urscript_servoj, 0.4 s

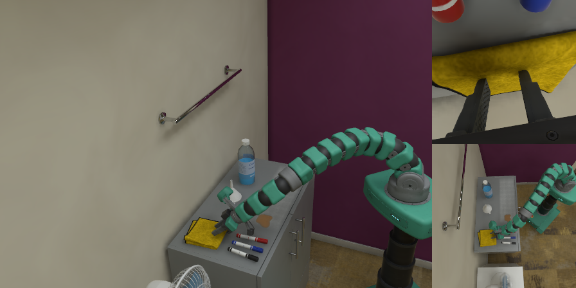R joints 42 24 -28 9 -36 12 75, 855 -165 936, 61 -42 -67, 56 83 0, 34. Torso joints 382. Camera 1211 1120 2082, -25 -84 -48, -95 32 -7
servoj([0.7355, 0.4233, -0.4844, 0.1555, -0.6318, 0.2152, 1.3052])
rq_move(176)
set_torso([0.382])

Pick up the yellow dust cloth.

servoj([0.7450, 0.4331, -0.4888, 0.1521, -0.6674, 0.2164, 1.3280])
